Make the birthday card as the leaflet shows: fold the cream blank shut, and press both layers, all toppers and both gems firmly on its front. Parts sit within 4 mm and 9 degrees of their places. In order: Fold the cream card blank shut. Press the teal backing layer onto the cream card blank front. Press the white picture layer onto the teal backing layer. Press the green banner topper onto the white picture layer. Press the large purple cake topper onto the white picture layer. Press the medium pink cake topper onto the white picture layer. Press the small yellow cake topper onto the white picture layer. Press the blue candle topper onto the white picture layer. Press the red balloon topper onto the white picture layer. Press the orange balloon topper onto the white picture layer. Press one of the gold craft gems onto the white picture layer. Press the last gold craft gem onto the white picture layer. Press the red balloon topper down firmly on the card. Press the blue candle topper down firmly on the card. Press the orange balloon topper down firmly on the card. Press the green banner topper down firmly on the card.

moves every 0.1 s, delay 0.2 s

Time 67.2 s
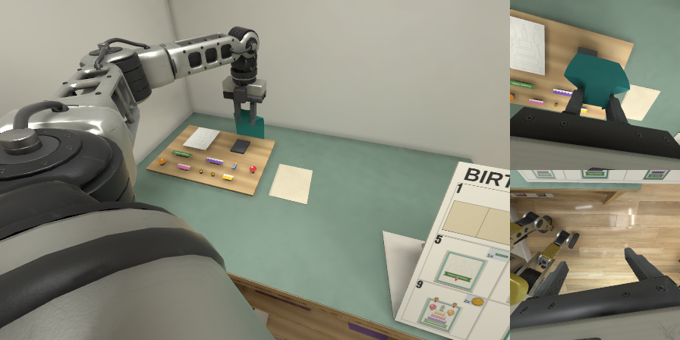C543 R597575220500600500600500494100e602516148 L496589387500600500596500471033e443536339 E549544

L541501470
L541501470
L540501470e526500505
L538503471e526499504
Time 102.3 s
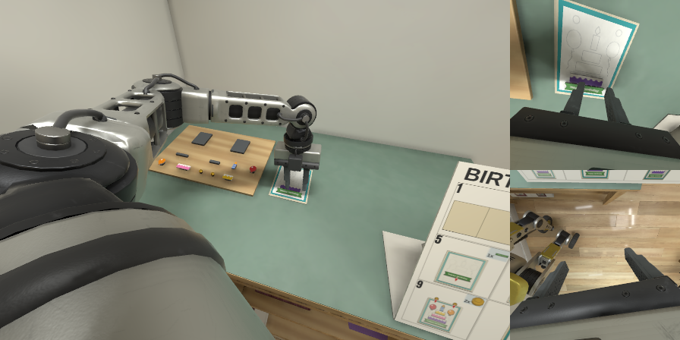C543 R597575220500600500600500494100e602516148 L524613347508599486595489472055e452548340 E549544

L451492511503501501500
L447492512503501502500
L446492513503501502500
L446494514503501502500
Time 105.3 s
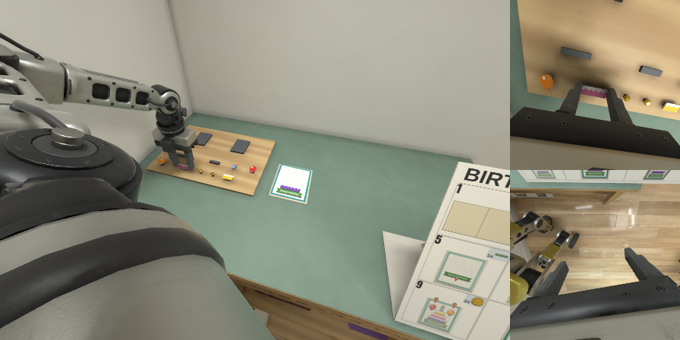C543 R597575220500600500600500494100e602516148 L444615368500600500596500470043e408525316 E549544

L500492500500500500492
L503485500
L513483498
L525485496
L539492494
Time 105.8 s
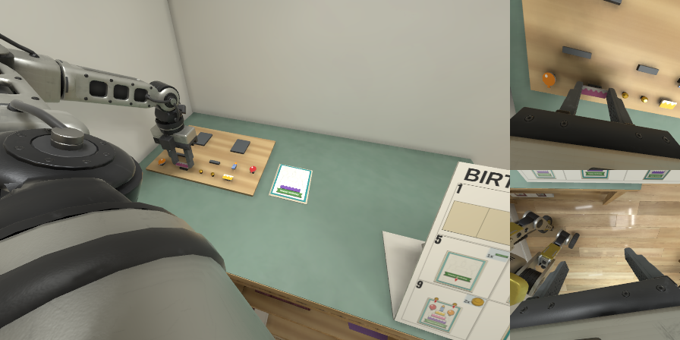C543 R597575220500600500600500494100e602516148 L446610368500600500596500471043e408524315 E549544

L549498492
L554501490
L555502490
L556502491
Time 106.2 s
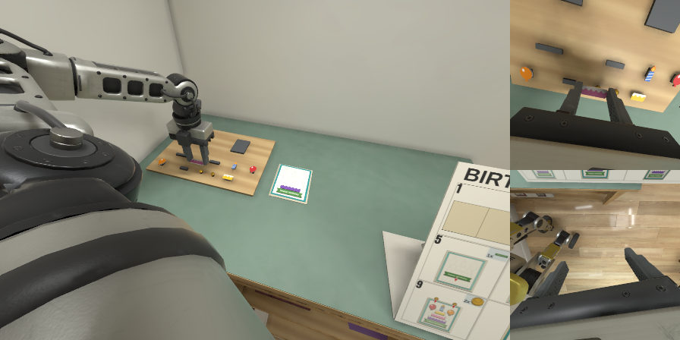C543 R597575220500600500600500494100e602516148 L462608365500600500596500470043e413528321 E549544

L556501491
L555501491
L555501491
L555501491e541514520
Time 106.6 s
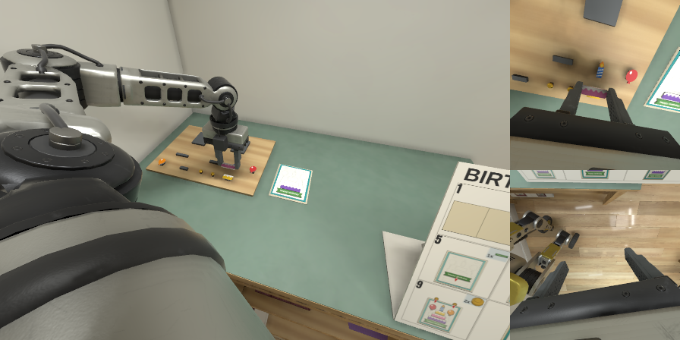C543 R597575220500600500600500494100e602516148 L486608361500600500596500470043e425537331 E549544

L555501491e545513518
L555501491501500500500
L553503490
L544507493
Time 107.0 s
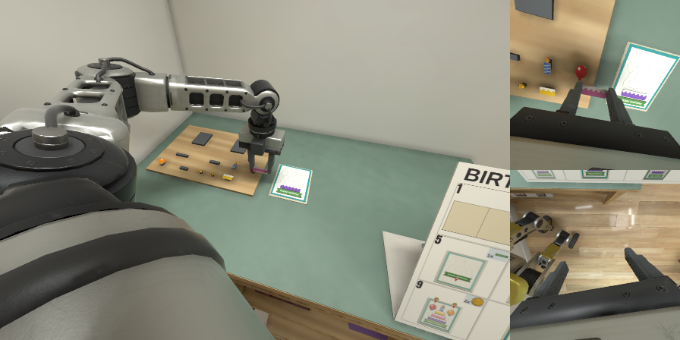C543 R597575220500600500600500494100e602516148 L510609358500600500596500471043e444544338 E549544

L532512495
L517516497
L505515499
L500510500
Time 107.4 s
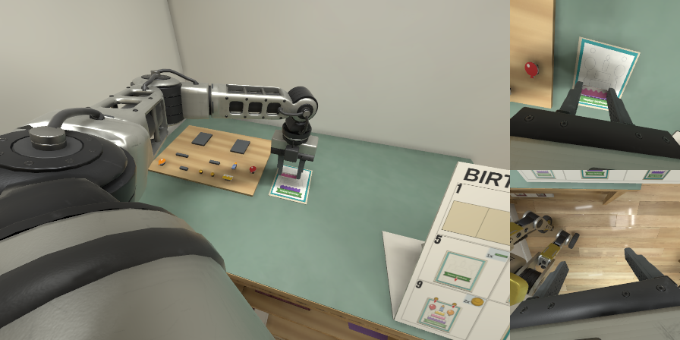C543 R597575220500600500600500494100e602516148 L527614355500600500596500471043e457548340 E549544

hold
hold
hold
L499501500
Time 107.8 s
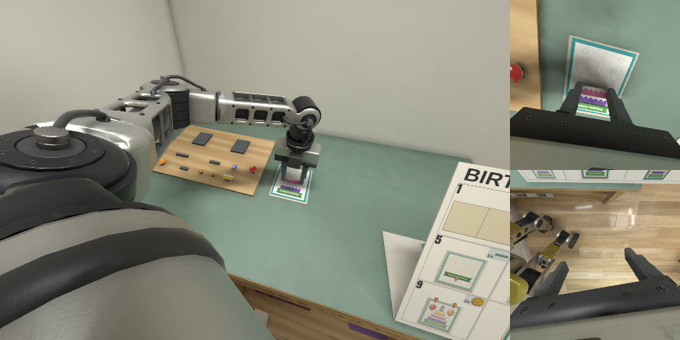C543 R597575220500600500600500494100e602516148 L527616355500600500596500471043e457549340 E549544

L499503500
L499504500
L500504500500500500510
L500503500500500500506
hold
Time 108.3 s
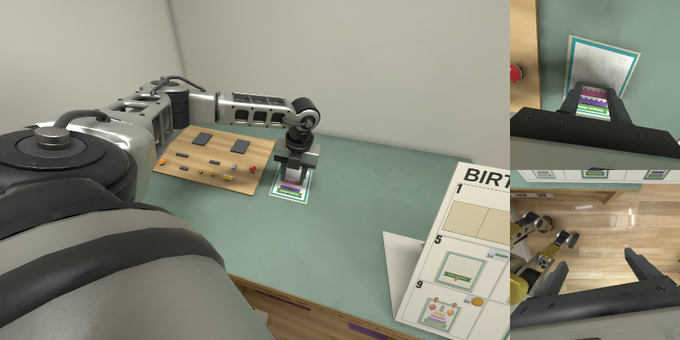C543 R597575220500600500600500494100e602516148 L527617355500600500596500471047e457550340 E549544

hold
hold
L500496500
L500492499499500500467
L503492496495500498500
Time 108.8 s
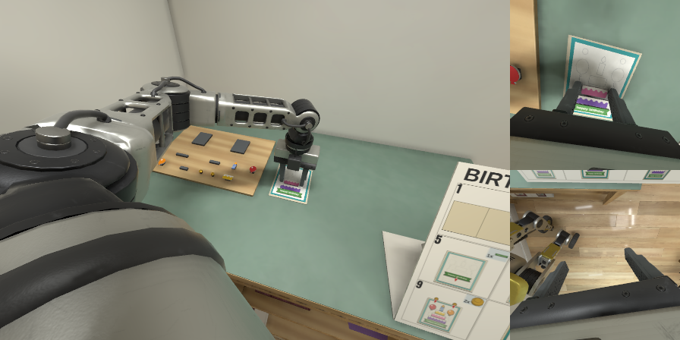C543 R597575220500600500600500494100e602516148 L527618355500600500596500470049e457550340 E549544

L506495493492500496500
L507497492490499495500
L507499492491499495500
L505503494494500496500
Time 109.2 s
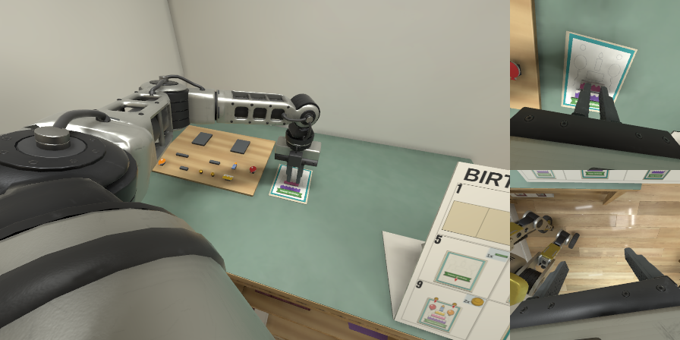C543 R597575220500600500600500494100e602516148 L528615353504600492595494471016e457550340 E549544

L502506497
L500505500
L500503500
hold
